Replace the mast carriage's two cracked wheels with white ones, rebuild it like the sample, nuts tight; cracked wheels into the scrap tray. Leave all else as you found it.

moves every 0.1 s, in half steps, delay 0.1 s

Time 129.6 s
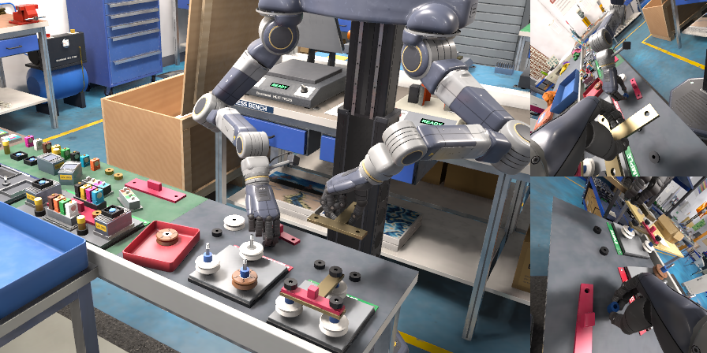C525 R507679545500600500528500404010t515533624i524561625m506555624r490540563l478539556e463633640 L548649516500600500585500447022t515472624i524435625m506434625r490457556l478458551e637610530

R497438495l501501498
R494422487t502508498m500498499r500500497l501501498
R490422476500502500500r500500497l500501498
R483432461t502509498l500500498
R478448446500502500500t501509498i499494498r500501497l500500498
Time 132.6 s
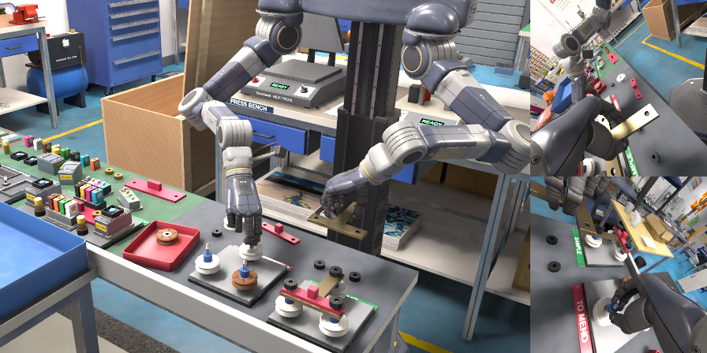C525 R497667521500600500524500403009t515534624i523561625m506554624r490543556l478542551e459624618 L548649516500600500585500447022t515472624i524435625m506434625r490457556l478458551e637610530

R499508503
R499510503t501510497m500499500
R499508503
hold
hold
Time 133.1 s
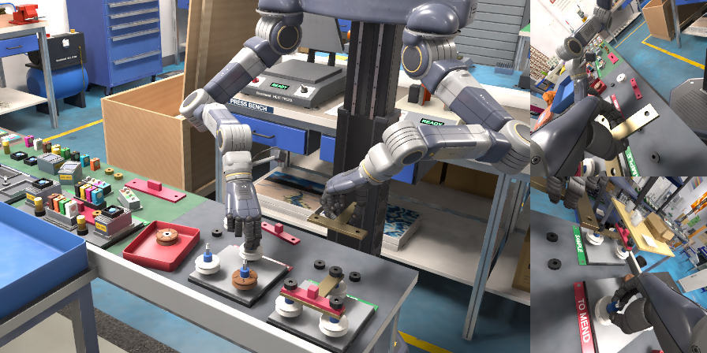C525 R497669521500600500524500403009t515534624i523561625m506554625r490543556l478542551e459624618 L548649516500600500585500447022t515472624i524435625m506434625r490457556l478458551e637610530

hold
Rt500505499i500496499
Rt500499500i500499500m500499500
Rt500498500i500502500m500502500
Rt500497500i499503500m500503500
Rt500497500i500504500m500505500
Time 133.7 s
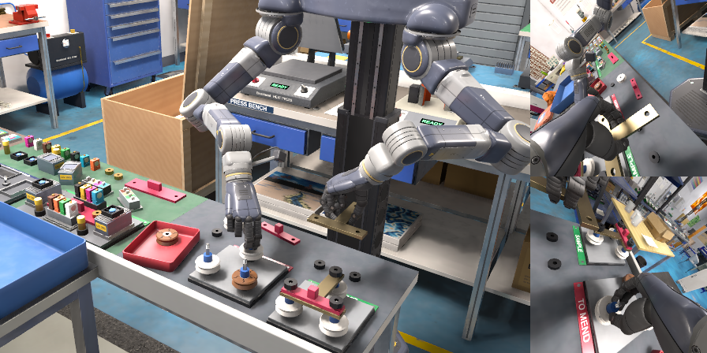C525 R497669521500600500524500403013t515531624i524563625m506556625r490543556l478542551e459624618 L548649516500600500585500447022t515472624i524435625m506434625r490457556l478458551e637610530

Rt500493500i500507500m500513500r500499502l500499501
Rt500495500i500505500m500511500r500500504l500500503
Ri500502500r500499504l500498505
Rr500497504l500499503
Rr500497504l501497504
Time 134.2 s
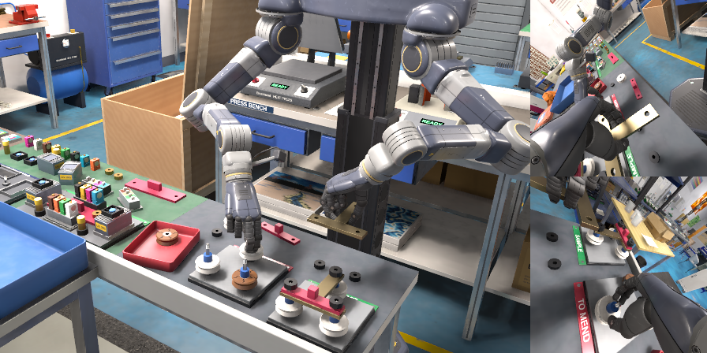C525 R497669521500600500524500403028t515526624i524568625m507568625r490542560l478540555e459624618 L548649516500600500585500447022t515472624i524435625m506434625r490457556l478458551e637610530

R501488502r500500503l501499503
R501468502r500501504l501499503
R501452502r500500502e484478486
R501446502r500500502l500500501e482472483
R499448491r500499501
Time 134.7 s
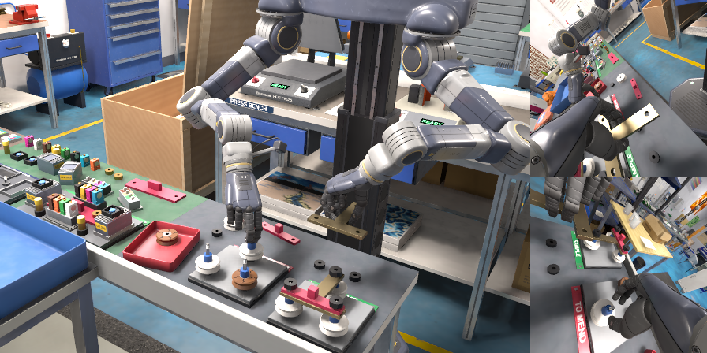C525 R497659521500600500524500403028t515525624i524568625m507568625r490541565l478539559e456621616 L548649516500600500585500447022t515472624i524435625m506434625r490457556l478458551e637610530

R498458471
R496472446
R495486425
R494494419
R495500425
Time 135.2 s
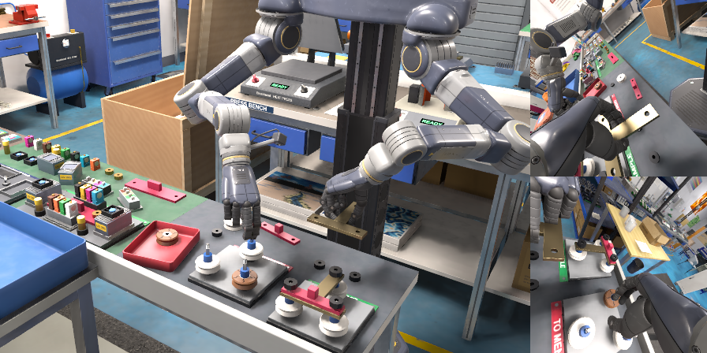C525 R496654505500600500524500403028t515525624i524568625m507568625r490540566l478539559e459613602 L548649516500600500585500447022t515472624i524435625m506434625r490457556l478458551e637610530

R495504439
R497510457
R497510476
R497504492
hold
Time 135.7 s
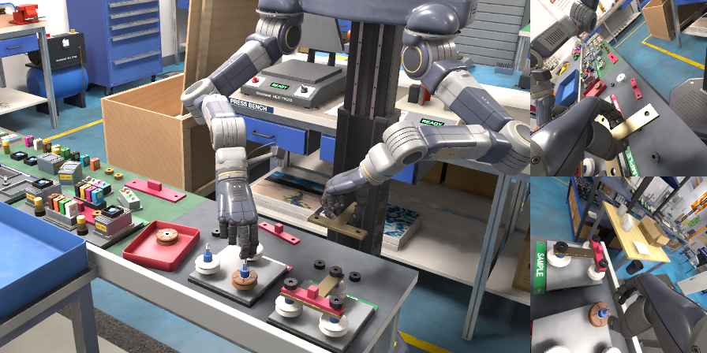C525 R495656494500600500524500403028t515525624i524568625m507568625r490540566l478539559e464610593 L548649516500600500585500447022t515472624i524435625m506434625r490457556l478458551e637610530

R499498503
hold
R499508503
R499526503e503502498
R499540503
R498546504
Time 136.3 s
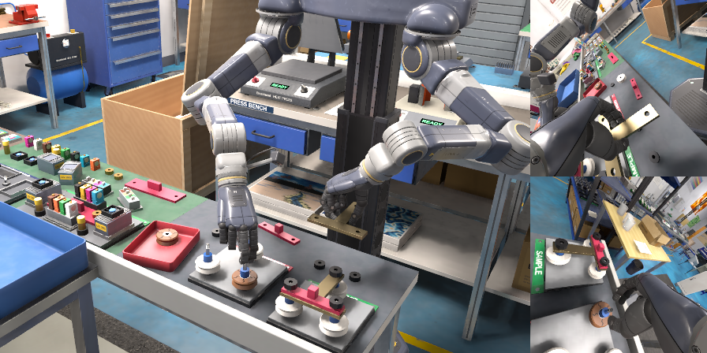C525 R495662494500600500524500403028t515525624i524568625m507568625r490540566l478539559e465611594 L548649516500600500585500447022t515472624i524435625m506434625r490457556l478458551e637610530

R499544503
R499534503
R500522504
hold
hold
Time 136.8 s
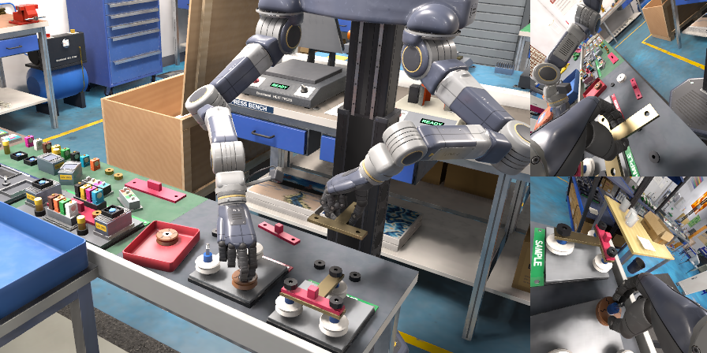C525 R495669494500600500524500403028t515525624i524568625m507568625r490540566l478539559e467614594 L548649516500600500585500447022t515472624i524435625m506434625r490457556l478458551e637610530

R499498503
hold
Rt500505500i500495500m500496501
hold
Rt500505500i500495500m500495500
Rt500505500i500495500m500494500
Rt500504500i500495500m500494500
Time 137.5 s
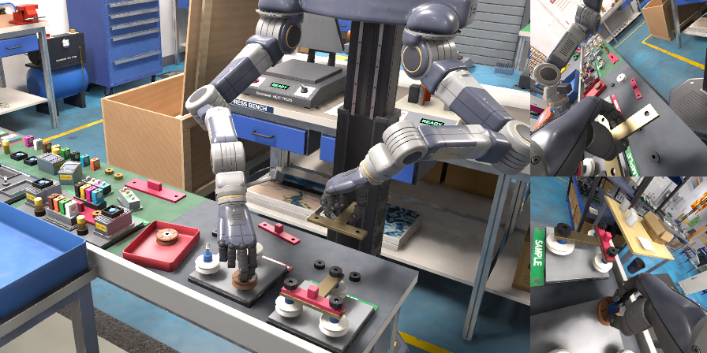C525 R495669494500600500524500403016t515531625i524562626m507561626r490540566l478539559e467614594 L548649516500600500585500447022t515472624i524435625m506434625r490457556l478458551e637610530

Rt500505500i500495500m500495500
Rt500499500i500500499m500494500
Ri500500499m500494499
Rt501505499i499496499m500498499
Rt501512497i499494499m500499498r500500499l501501499
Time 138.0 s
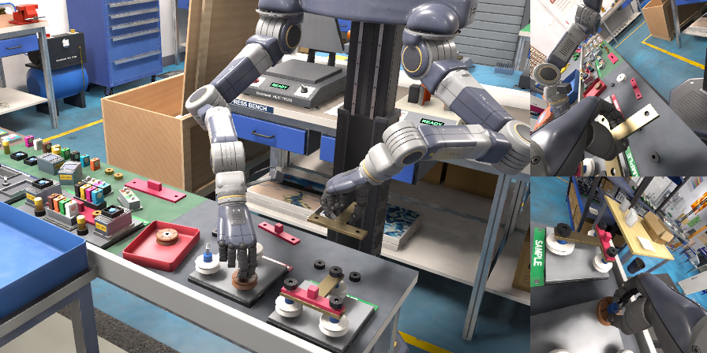C525 R495669494500600500524500403012t515531625i524560625m507556626r490540566l478539559e467614594 L548649516500600500585500447022t515472624i524435625m506434625r490457556l478458551e637610530

Ri499493499m499498498r500500497l501501497
Rm499496498
R501490502r500500497
R501474502i499493498r500500497l500500498
R501456502m500498499l500500498 Lt502477492i498511497m500513494
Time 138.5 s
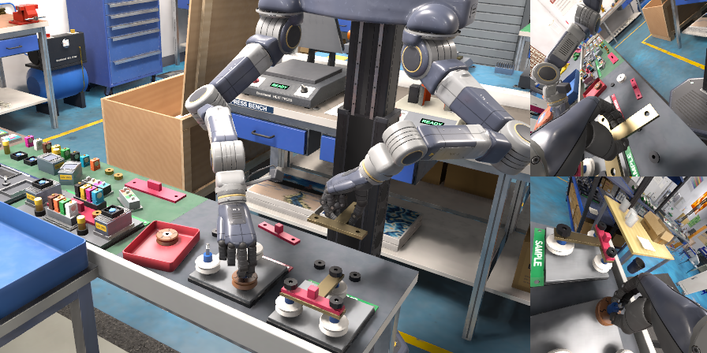C525 R495666494500600500524500403010t514533624i524559626m506555624r490540561l479540555e466614594 L548649516500600500585500447022t515472624i524435625m506434625r490457556l478458551e637610530

R499442503t503510497r500500497l500501498
R501442509r500501497l501501498
R503452517i498492497l500501498e484480501
R508468535r500501498l500501498
R513482563i498491497r500501498l500501498
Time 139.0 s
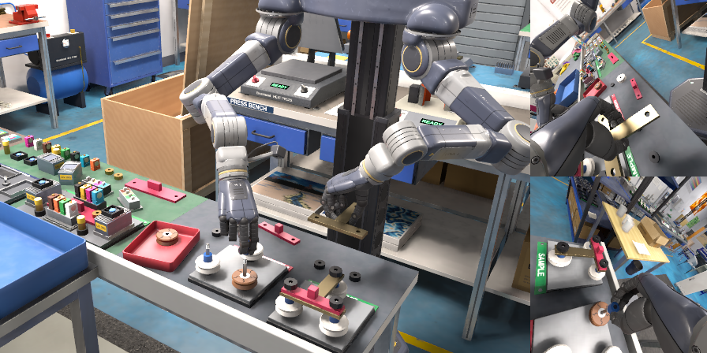C525 R496654497500600500524500403009t514533624i524560626m506555624r490541558l479541553e462610596 L548649516500600501585500447022t515472624i523435625m507435624r490457556l478458551e637610530

R518496585502498499500t503511497
R521506600t503512497i498490497e476534567
R525512607501496502500r499501499e480536574
R524514606e487536574
R523518597502496499500r499501499e495536571
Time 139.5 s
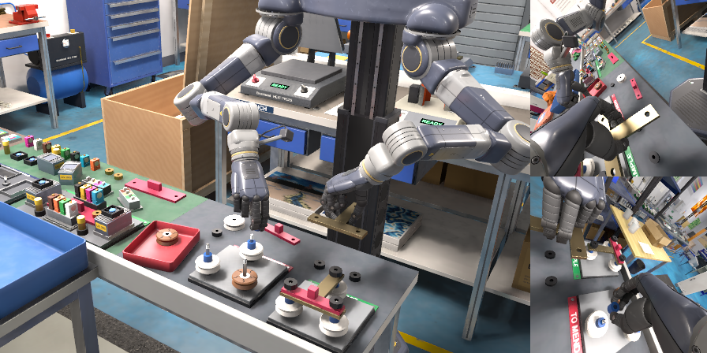C525 R502655523499600499526500403009t514534624i525560626m506555624r490542556l478542551e456619615 L548649516500600500585500447022t515472624i523435625m507435624r490457556l478458551e637610530

R521522586e502534567
R516532575
R513542563501498502500
R512554549
R510566539502498499500
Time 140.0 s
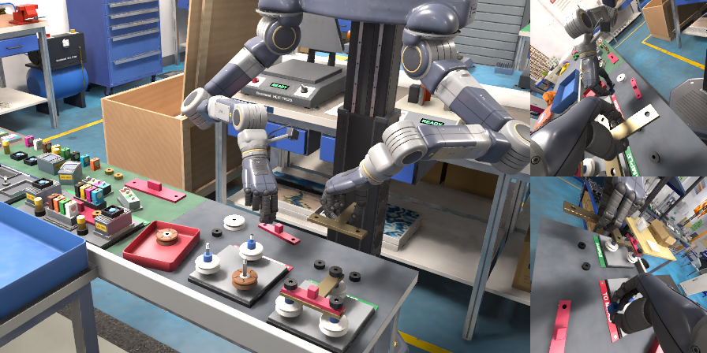C525 R506666542499600500527500404009t514534624i525560626m506555624r490542556l478542551e459629633 L548649516500600500585500447022t515472624i523435625m507435624r490457556l478458551e637610530

R507568526i497489496m500499500r500501500
R502564515e513514525
R501552509e509508514
R500536504e507506507
R502522503
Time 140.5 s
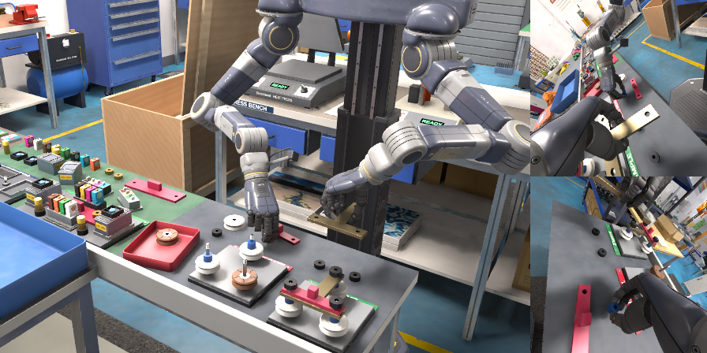C525 R507682546500600500528500404009t514533624i523560626m506555625r490543556l478542551e464633640 L548649516500600500585500447022t515472624i523435625m507435624r490457556l478458551e637610530

hold
R499500503
hold
hold
Rt502506498i499495498m501500500
Rt500501500i500499500m500499500
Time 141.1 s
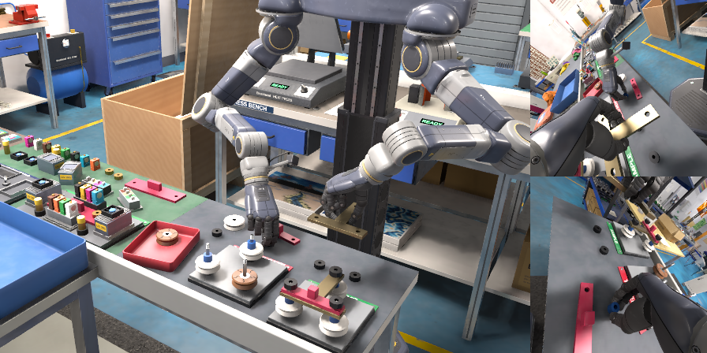C525 R507682546500600500528500404009t514533624i523560626m506555625r490543556l478542551e464633640 L548649516500600500585500447022t515472624i523435625m507435624r490457556l478458551e637610530

Rt500498500i500501500m500502500
Rt500497500i500503500m499503500
Rt500496500i500504500m500505500
Rt500493500i500508500m500511501r500499502l500499501
Rt501492500i500509500m500513501r500498504l500500503
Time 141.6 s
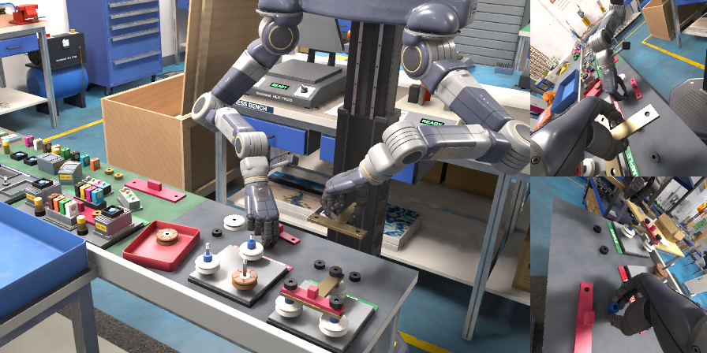C525 R507682546500600500528500404020t514528625i524565626m506560625r490543557l478542551e464633640 L548649516500600500585500447022t515472624i523435625m507435624r490457556l478458551e637610530

Ri500506499m500510500r500499503l500499503
Rt501497500r500499506l501498506
hold
Rr500499505l500500503
Rr500500502l500500502
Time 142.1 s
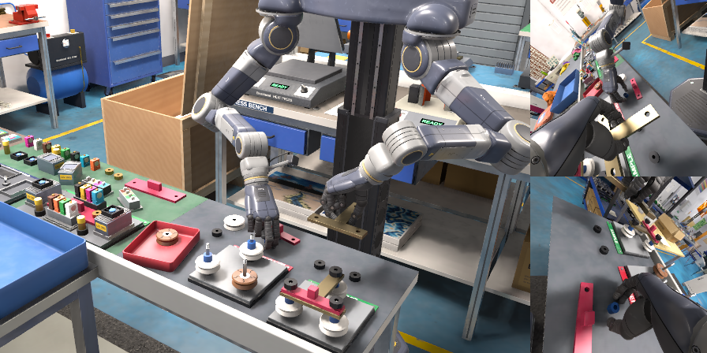C525 R507682546500600500528500404033t515522625i524571625m506570625r490540564l478540558e464633640 L548649516500600500585500447022t515472624i523435625m507435624r490457556l478458551e637610530

R501488502r500500502
R501466502
R499444498
R497426492
R494424480
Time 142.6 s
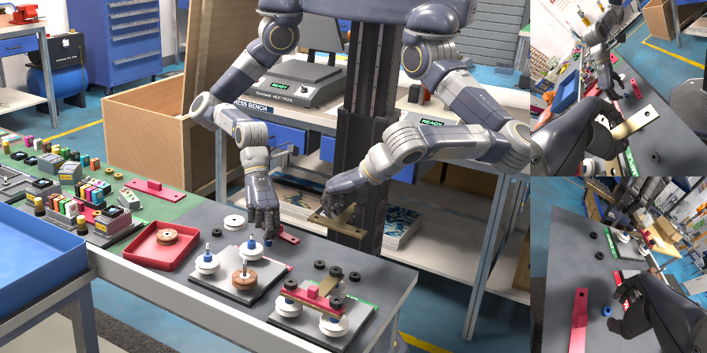C525 R507669544500600500528500404033t515522625i524571625m506570625r490541566l478539559e461631637 L548649516500600500585500447022t515472624i523435625m507435624r490457556l478458551e637610530

R492432465
R489444448500502500500e478466436
R485456434e481462429
R480468420498502501500e490462424
R478478405498504501500e498460418
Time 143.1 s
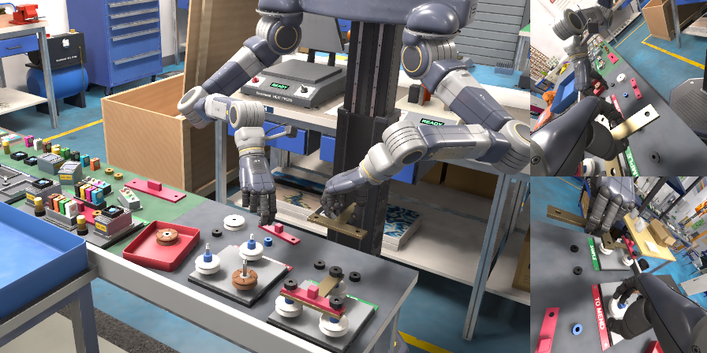C525 R503657529500600501527501404033t515522625i524571625m506570625r490541566l478539559e457622619 L548649516500600500585500447022t515472624i523435625m507435624r490457556l478458551e637610530

R474480396e507458418
R474482396499504498500e515458419
R477488403e520462426
R480494416498502501500e524468437
R483502435e524476452
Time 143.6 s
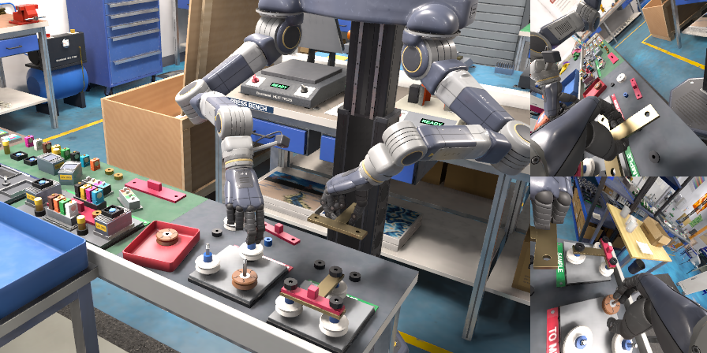C525 R497654501500600501524501403033t515522625i524571625m506570625r490541566l478539559e461611598 L548649516500600500585500447022t515472624i523435625m507435624r490457556l478458551e637610530

R486512455
R490514476498502501500
R494506494
R497502502
hold
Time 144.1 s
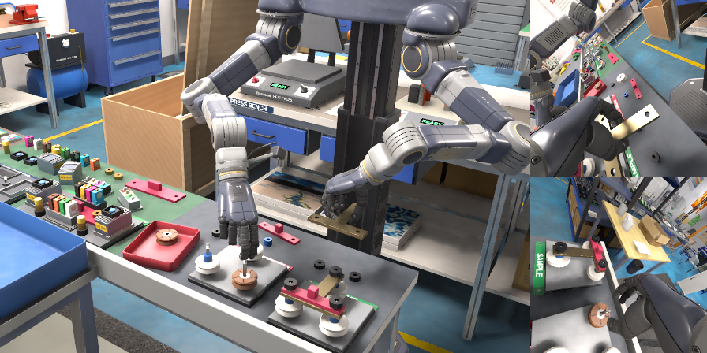C525 R495656494500600501523501403033t515522625i524571625m506570625r490541566l478539559e464609593 L548649516500600500585500447022t515472624i523435625m507435624r490457556l478458551e637610530

hold
R499498503
R499500503t500496499i500504500m501505500
R499512503t500488499i500512500m501513500
R499526503t500486500i500514500m500515500 Lt503476492i500510497m498512495
R499532503i500511500
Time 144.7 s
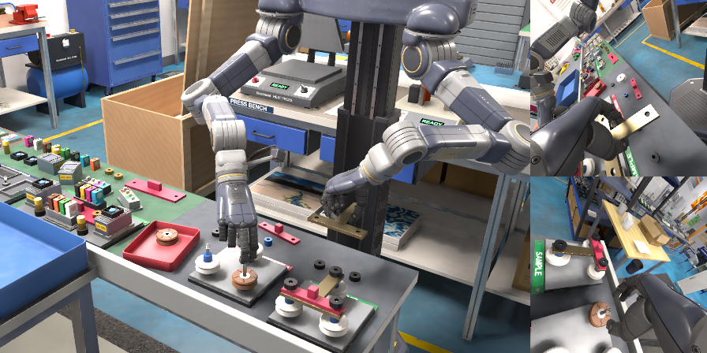C525 R495659494500600501523501403053t515513624i524581625m507581625r490541566l478539559e465610593 L548649516500600500585500447022t515472624i524435625m507435624r490457556l478458551e637610530

R499534503
R499534503
R500532504
R500532504
R499532503
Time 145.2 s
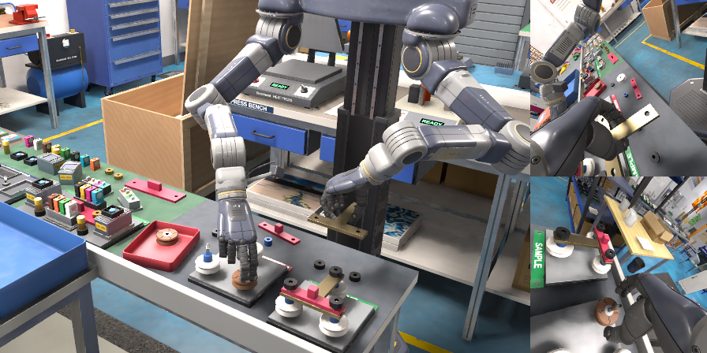C525 R495668494500600501523501403063t515508625i524586625m506586625r490541566l478539559e467614594 L548649516500600500585500447022t515472624i525435625m505435625r490457556l478458551e637610530

R501530502
R499526503
R499514503
hold
hold
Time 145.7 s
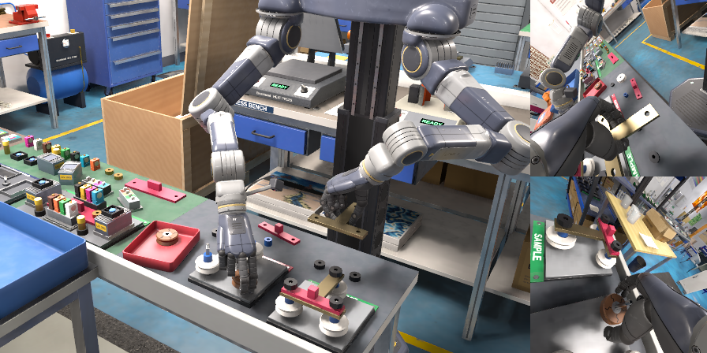C525 R495674494500600501523501403063t515508625i524586625m506586625r490541566l478539559e469616594 L548649516500600500585500447022t515472624i525435625m505435625r490457556l478458551e637610530

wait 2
Rt500505500i500495500m500495500
hold
Rt500505500i500495500
Rt500504500i500495500m500495500
Rt500504500i500495500
Rt500504500i500495500m500496500
Rt500499500i500501500m500496500
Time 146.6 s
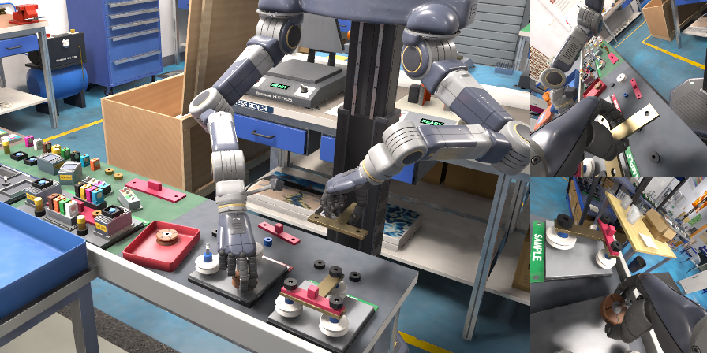C525 R495674494500600501523501403050t515514625i524579625m506578625r490541566l478539559e469616594 L548649516500600500585500447022t515472624i525435625m505435625r490457556l478458551e637610530

Ri500501500m500496500
Rm500496500
Rt501506500i500497500m500499500
Rt501513499i499493500m500496499r500500498l501500498
Rt501520497i499490499m500493498r500500497
R500488504m500491498l501500497e494492499
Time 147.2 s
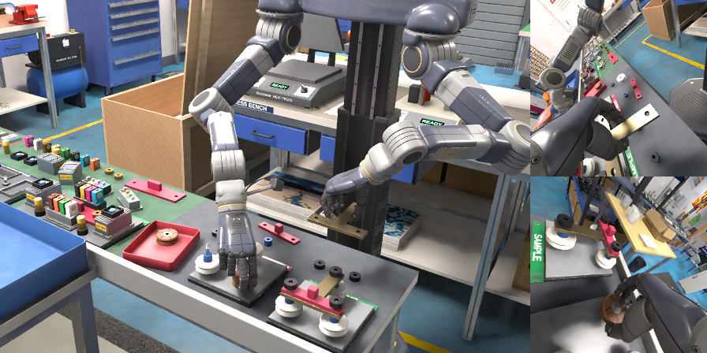C525 R495674494500600501523501403047t515515625i524578626m506576625r490541564l479539557e469616594 L548649516500600500585500447022t515472624i525435625m505435625r490457556l478458551e637610530

R499472503t501520496i499488498m500489497r500500497e490486499
R499452503r500500497l501500498e488482496
R499432503l500500498e485476495
R498428504i499489498r500500497l500500498e485474495 Lt502476492i498511497m500511496
R498436504e486476497
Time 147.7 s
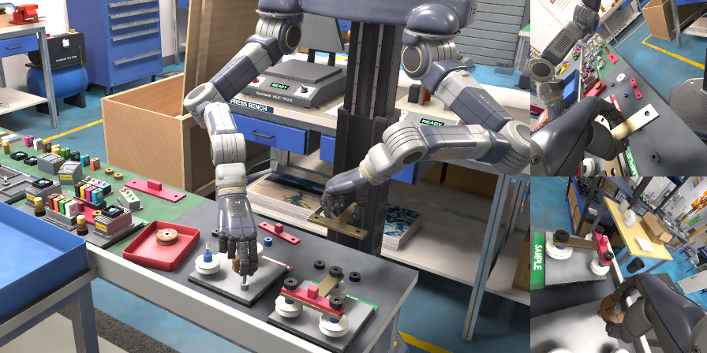C525 R495659494500600500523500403046t514515624i524577625m506575625r490540560l479540554e465611594 L548649516500600500585500447022t515472624i524435625m505435625r490457556l478458551e637610530

R484450512500496500500t502520497r500501497l500501498e483482503
R465466527499490498500e475492520
R441480542499482498500
R419494556500476500500m500491498r500501498l500501498
R407502563500470500500
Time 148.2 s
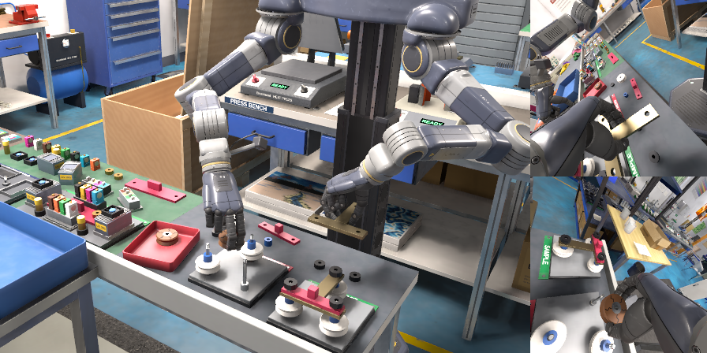C525 R482653502500600500535500406046t514515624i524576625m506575625r490541557l478541552e457610602 L548649516500600501585500447022t515472624i524435625m506434625r490457556l478458551e637610530

R403508568500466500500
R402510566500466500500e474498542
R404508565500466500500r499501499l500501500
R411510561501468502500
R421516554501470502500
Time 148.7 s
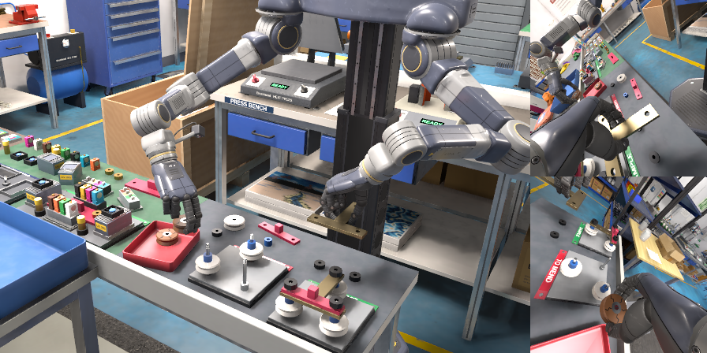C525 R456655519500600499562500422046t514515624i524576625m506575625r490542556l478542551e451611613 L548649516500600500585500447022t515472624i524435625m506434625r490457556l478458551e637610530

R431526548500476500500
R443538541500482500500
R458550531500488500500
R471562521501492502500
R482568513501496502500
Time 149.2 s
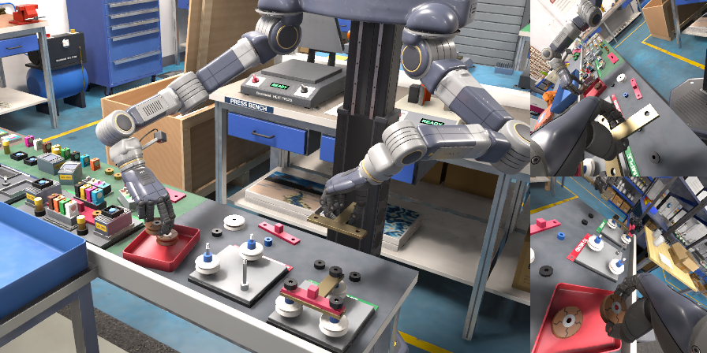C525 R441668529500600500574499432046t514515624i524577625m506575625r489543556l478542551e452612613 L548649517500600500585500447022t515472624i524435625m506434625r490457556l478458551e637610530

R494566506e513506480
R500554504e510506482
R502538503
R501522502
R501508502
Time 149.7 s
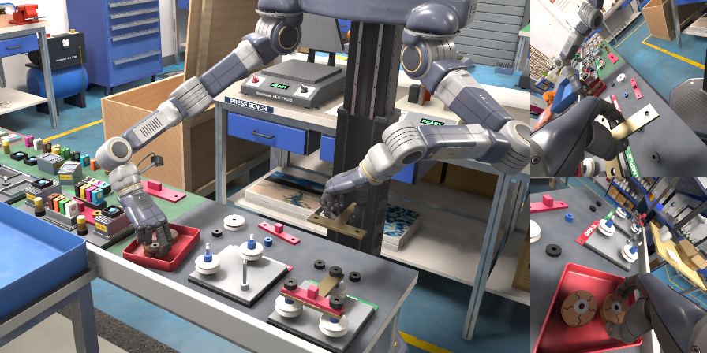C525 R440681529500600500574500433046t514515624i524577625m506575625r489543556l478542551e454614610 L548649516500600500585500447022t515472624i524435625m506434625r490457556l478458551e637610530

hold
Rt503520496
hold
hold
hold
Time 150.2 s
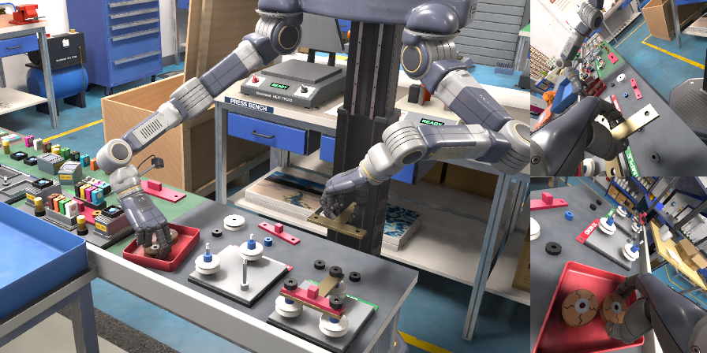C525 R441681529500600500574500433046t515515624i524577625m506574625r489543556l478542551e455614610 L548649516500600500585500447022t515472624i524435625m506434625r490457556l478458551e637610530

hold
R503496501
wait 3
Rt501510499i499495499m500495499
Rt500501500i500499500m500499500
Rt500498500i500501500m500501500
